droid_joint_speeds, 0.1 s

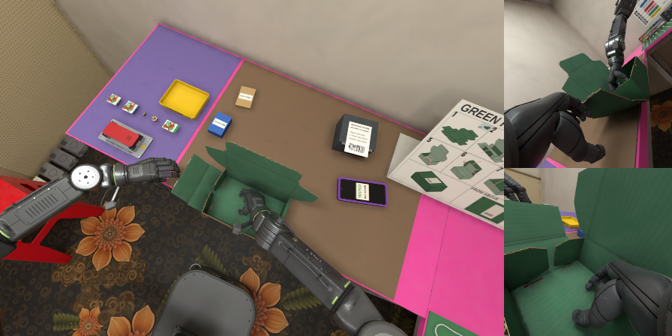R joints 83 27 -111 92 52 -26 80, 539 28 817, -14 42 -90, 94 34 1, 24, tips 13 13 104, 13 64 106, 5 36 62, -9 33 55, -18 33 50. L joints 23 67 -38 100 134 -32 -76, 516 251 880, 35 -43 -83, -47 69 -55, 49, tips 12 -9 104, 18 -70 105, 4 -71 105, -10 -71 102, -23 -72 92. Torso joints 680. Base. Camera 430 -39 1556, 30 10 -95, 39 -92 2

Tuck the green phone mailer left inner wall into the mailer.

[0.00, 0.00, 0.00, 0.00, 0.00, 0.00, 0.00, 0.62, 0.000, 0.000, 0.000, 0.000, 0.000, 0.000, 0.000, 0.000, 0.000, 0.000, 0.000, 0.000, 0.000, 0.000, 0.000, 0.11, -0.26, -0.01, -0.12, -0.07, -0.28, -0.24, 0.40, 0.000, 0.000, 0.000, 0.000, 0.000, 0.000, 0.000, 0.000, 0.000, 0.000, 0.000, 0.000, 0.000, 0.000, 0.000, 0.000, 0.000, 0.000, 0.00]
